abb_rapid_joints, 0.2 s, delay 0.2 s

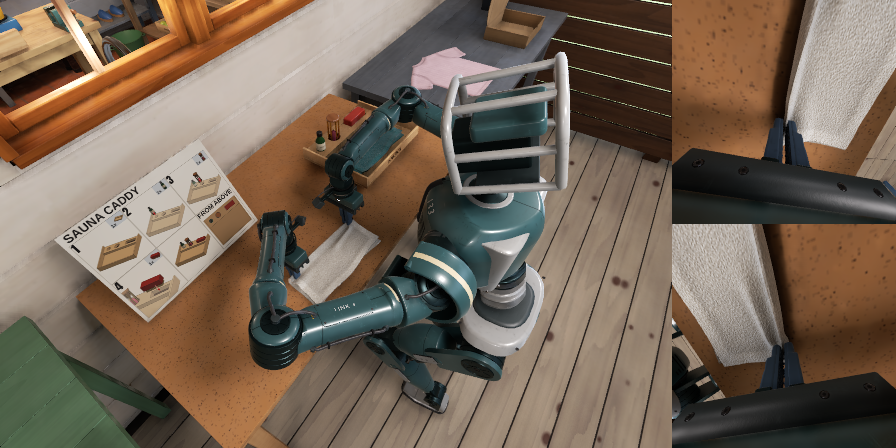R joints 98 11 -96 99 102 -84 2, 372 33 30, -9 1 -100, 99 -9 -9, 4. L joints 117 58 -121 115 103 -81 -45, 394 266 27, -8 0 -100, -99 10 8, 5. Torso joints 249. Base. Camera -21 589 883, 38 -48 -79, -83 -56 -5
T_ROB_R: MoveAbsJ [98.1,10.7,-96.2,98.6,102.4,-83.9,1.9], vmax, fine, tool0;
T_ROB_R: g_MoveTo 4.1;
T_ROB_L: MoveAbsJ [117.2,58.0,-121.2,114.6,103.4,-80.5,-44.8], vmax, fine, tool0;
T_ROB_L: g_MoveTo 5.5;
Set_torso [249.3];
Set_base [0.0,0.0,0.0];

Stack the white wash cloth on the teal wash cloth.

T_ROB_R: MoveAbsJ [103.3,10.4,-95.1,103.9,102.7,-84.4,7.6], vmax, fine, tool0;
T_ROB_R: g_MoveTo 0.0;
T_ROB_L: MoveAbsJ [122.1,63.1,-119.4,121.4,102.0,-82.6,-42.0], vmax, fine, tool0;
T_ROB_L: g_MoveTo 0.0;
Set_base [0.2,-0.1,0.0];
